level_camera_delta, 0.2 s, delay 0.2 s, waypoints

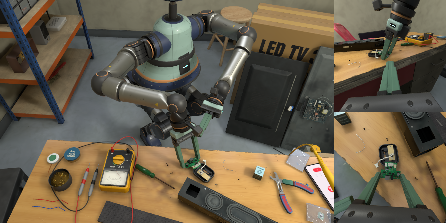R 82 777 476, 24 91 -35, -83 0 -56, 57. L 124 757 581, -46 23 -86, -88 -1 47, 0. Camera 1521, 0 74 68, 100 0 0

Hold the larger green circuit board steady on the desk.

R494492508512498508497 L500500500500500500501
